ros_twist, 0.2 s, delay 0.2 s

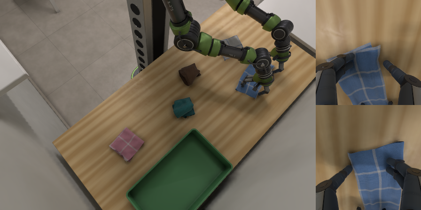R 591 -2 798, 2 0 -100, -100 -3 -2, 78, tips 0 -46 146, 12 49 147, -12 49 147. L 591 176 798, 2 0 -100, 96 -27 2, 68, tips 0 44 145, 12 -39 147, -12 -43 147. Base. Camera 454 -661 1750, -20 26 -94, 78 63 1

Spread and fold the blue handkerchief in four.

right_twist: {linear: {x: 0.017, y: 0.002, z: 0.003}, angular: {x: 0.00, y: 0.00, z: 0.00}}
right_gripper: {position: 0.072}
right_thumb: {thumb_x: 0.000, thumb_y: 0.000, thumb_z: 0.000}
right_index: {index_x: 0.000, index_y: 0.000, index_z: 0.000}
right_middle: {middle_x: 0.000, middle_y: -0.006, middle_z: -0.001}
left_twist: {linear: {x: 0.010, y: -0.006, z: -0.001}, angular: {x: 0.00, y: 0.00, z: 0.00}}
left_gripper: {position: 0.065}
left_thumb: {thumb_x: 0.000, thumb_y: 0.000, thumb_z: 0.000}
left_index: {index_x: 0.000, index_y: 0.000, index_z: 0.000}
left_middle: {middle_x: 0.000, middle_y: 0.000, middle_z: 0.000}
cmd_vel: {linear: {x: 0.000, y: 0.000}, angular: {z: 0.00}}
